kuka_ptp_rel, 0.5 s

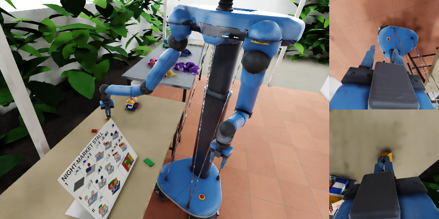R joints 63 24 61 0 -84 -123, 304 -655 31, 0 0 -100, 86 -51 1, 9. L joints 4 -27 136 0 -109 -4, 260 230 146, 0 0 -100, 0 -100 0, 50. Torso joints 715. Base. Camera 967 424 898, -65 -52 -55, -65 76 5

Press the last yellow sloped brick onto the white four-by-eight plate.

R: PTP_REL {A1 2.04, A2 -2.93, A3 10.35, A4 0.01, A5 -7.33, A6 2.23}
R: GRIP(0.0)
L: PTP_REL {A1 0.18, A2 -0.11, A3 0.07, A4 0.03, A5 0.07, A6 -0.17}
